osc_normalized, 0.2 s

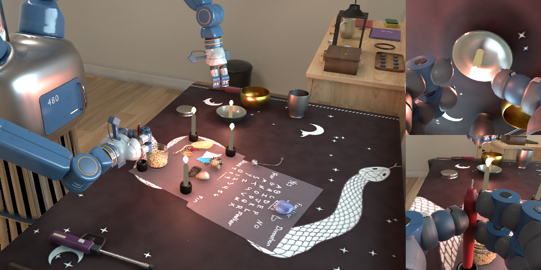R 489 -88 114, 13 99 -2, 99 -13 1, 3, tips 0 -15 107, 15 11 110, -15 10 111. L 567 315 132, 20 -12 -97, -48 85 -20, 30, tips 0 27 108, 15 -25 109, -15 -26 110. Camera 987 -933 640, -31 82 -48, 93 36 2

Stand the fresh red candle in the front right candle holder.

[-0.002, 0.004, -0.024, 0.000, 0.000, 0.000, 1.00, 0.000, 0.000, 0.000, 0.000, 0.000, 0.000, 0.000, 0.000, 0.000, 0.000, 0.000, 0.000, 0.000, 0.000, 0.000, 0.48, 0.000, 0.000, 0.000, 0.000, 0.000, 0.000, 0.000, 0.000, 0.000]
